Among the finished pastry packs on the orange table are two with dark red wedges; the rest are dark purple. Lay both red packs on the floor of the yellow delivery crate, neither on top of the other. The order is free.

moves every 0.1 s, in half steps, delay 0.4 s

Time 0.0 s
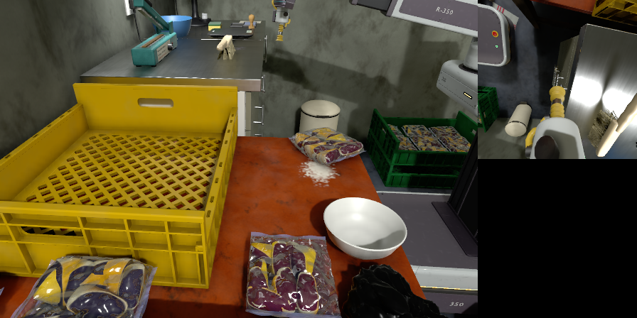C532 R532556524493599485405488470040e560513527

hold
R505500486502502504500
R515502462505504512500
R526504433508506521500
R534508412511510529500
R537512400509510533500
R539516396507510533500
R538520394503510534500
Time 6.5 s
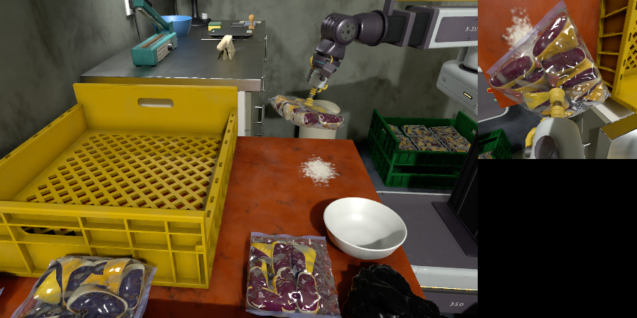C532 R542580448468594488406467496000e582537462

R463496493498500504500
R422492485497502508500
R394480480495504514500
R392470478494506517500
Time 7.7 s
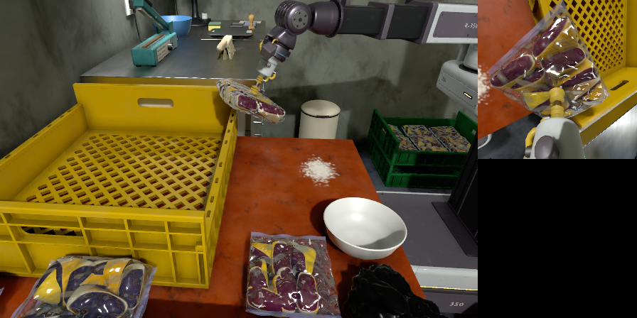C532 R504569440453587485412454512000e553530456

R404542481494522480500
R420554483499520472500
R437566488505516465500
R447572489507512463500
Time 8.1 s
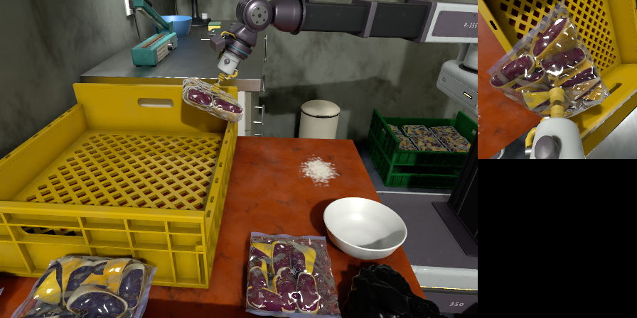C532 R481568436453587486415459531000e531528451

R457580492509510463500
R463586491509508463500
R473582494507504469500
R482572496506502477500
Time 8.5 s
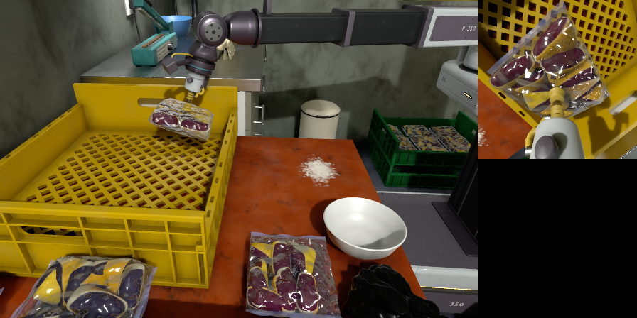C532 R467578433466594490413473542000e507533445

R492552499505500487500
R496536498
R498520500
R500512500500500500530
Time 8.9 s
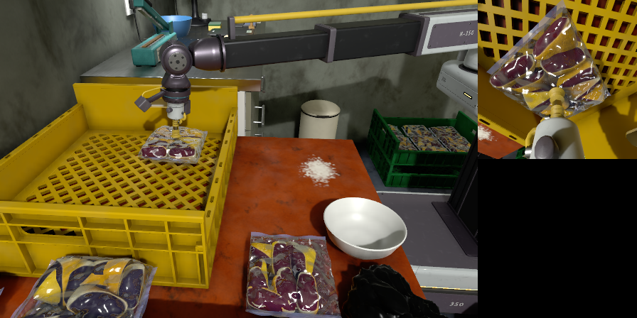C532 R459596431492600497411494546000e488546440

R500506500
hold
hold
hold
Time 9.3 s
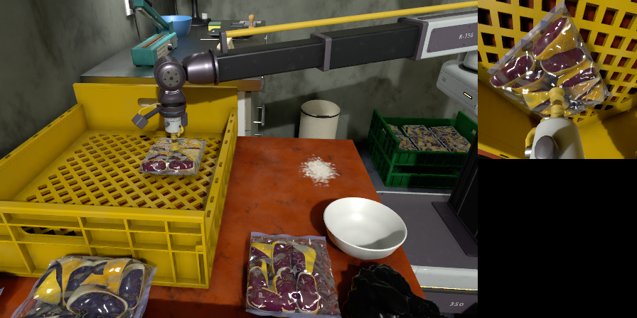C532 R458603431496600499411497546000e484553439

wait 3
R503486494498500502500
R511468485498500504500
R523452464495498514500
R535444445492496525500
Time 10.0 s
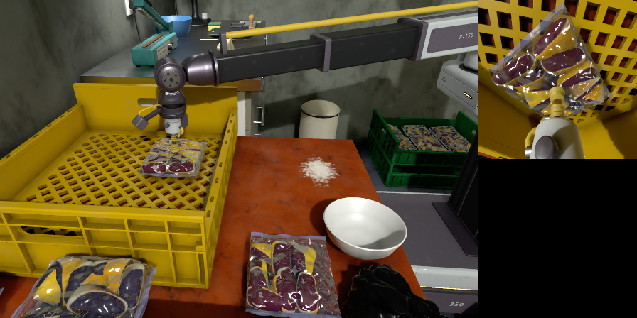C532 R458604431496600499411497546040e484554438

R544446432487496533500
R548456427485496536500
R547464425483496536500
R551466421483496536500
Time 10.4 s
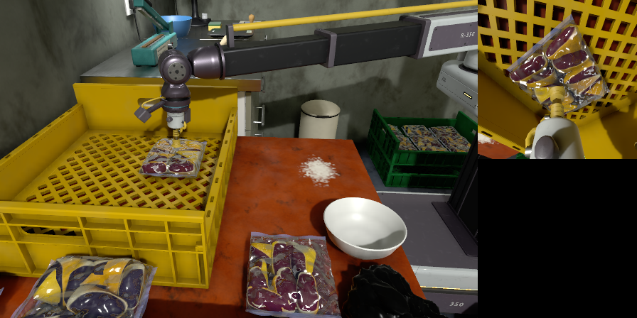C532 R461597426490599497411492545040e488550436

R555468417483494532500
R558470408484494528500
R560474406489494515500
R562478406492492505500
